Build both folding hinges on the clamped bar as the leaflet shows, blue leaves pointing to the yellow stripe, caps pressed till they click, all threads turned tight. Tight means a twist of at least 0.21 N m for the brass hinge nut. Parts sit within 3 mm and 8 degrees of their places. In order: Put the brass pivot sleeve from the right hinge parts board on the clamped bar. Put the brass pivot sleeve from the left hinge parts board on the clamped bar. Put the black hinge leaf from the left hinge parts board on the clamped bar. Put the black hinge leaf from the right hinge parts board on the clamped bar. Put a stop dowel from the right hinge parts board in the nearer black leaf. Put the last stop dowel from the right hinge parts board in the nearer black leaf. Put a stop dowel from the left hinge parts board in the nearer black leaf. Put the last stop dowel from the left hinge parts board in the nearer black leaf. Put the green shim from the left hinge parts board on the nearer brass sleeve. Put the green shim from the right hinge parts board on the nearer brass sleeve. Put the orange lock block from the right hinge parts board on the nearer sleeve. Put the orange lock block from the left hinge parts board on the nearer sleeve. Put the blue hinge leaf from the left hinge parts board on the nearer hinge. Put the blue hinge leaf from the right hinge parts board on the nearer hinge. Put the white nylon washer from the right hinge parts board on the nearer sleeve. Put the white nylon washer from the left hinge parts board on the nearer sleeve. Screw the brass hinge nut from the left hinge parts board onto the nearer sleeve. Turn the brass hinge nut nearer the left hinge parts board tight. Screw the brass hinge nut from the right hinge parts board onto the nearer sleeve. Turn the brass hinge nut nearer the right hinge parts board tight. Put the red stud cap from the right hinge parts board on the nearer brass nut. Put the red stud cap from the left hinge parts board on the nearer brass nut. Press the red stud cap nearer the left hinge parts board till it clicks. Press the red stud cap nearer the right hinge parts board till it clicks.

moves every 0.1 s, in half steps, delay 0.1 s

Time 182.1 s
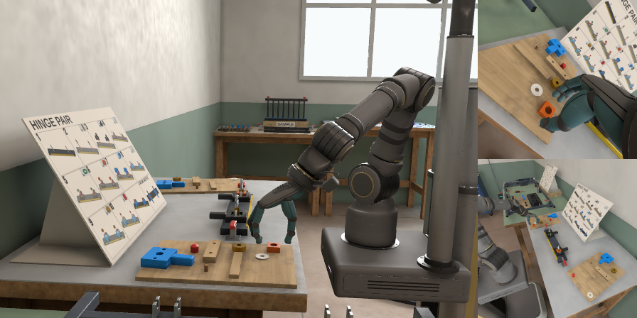C510 R518575456500600500400500509042t513512605i520567606m505567605e599502508

Rt500504500i500495500m500495500
Rt500504500i500494500m500495500
Rt500504500i500494500m500495500
Rt500505500i500494500m500495500
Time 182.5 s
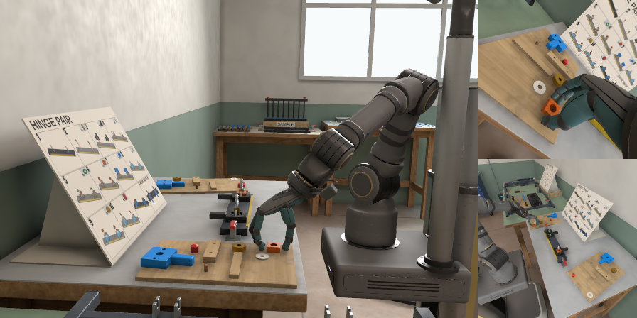C510 R518578456500600500401500511031t513517605i520560606m505561605e600504505

Rt500505500i500494500m500495500
Rt500505500i500494500m500495500
Rt500501500m500495500
Rt500504499i500497499m500499500
